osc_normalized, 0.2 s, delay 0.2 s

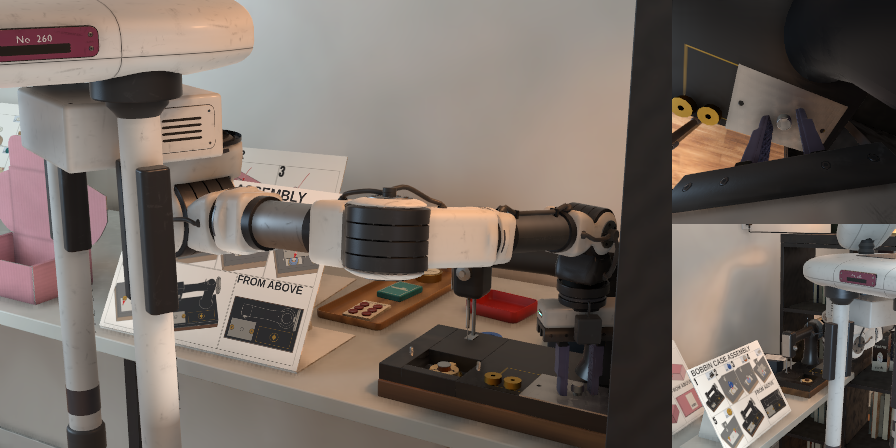R 671 -302 921, 1 0 -100, 87 -49 1, 32. Base. Camera -306 -1258 1505, 50 82 -26, 85 -52 0

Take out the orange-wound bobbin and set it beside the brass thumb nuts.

[-0.062, 0.130, 0.084, 0.000, 0.000, 0.000, 0.42, 0.000, 0.000, 0.000]
